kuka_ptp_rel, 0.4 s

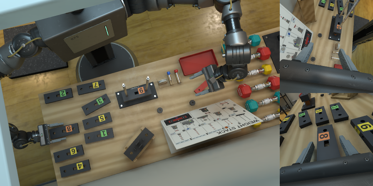R joints 64 77 -107 97 -10 46 -137, 419 -364 22, 18 90 -41, 98 -20 0, 72. L joints 126 52 -125 85 -63 58 -145, 526 342 287, -10 -63 -77, -99 15 0, 72. Torso joints 695. Base. Camera 620 11 1311, -16 8 -98, 42 91 0

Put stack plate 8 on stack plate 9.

R: PTP_REL {A1 -0.57, A2 -0.41, A3 -0.07, A4 -0.46, A5 0.53, A6 0.02, A7 -0.11}
L: PTP_REL {A1 -0.02, A2 -0.03, A3 -0.02, A4 -0.06, A5 0.01, A6 0.03, A7 -0.03}
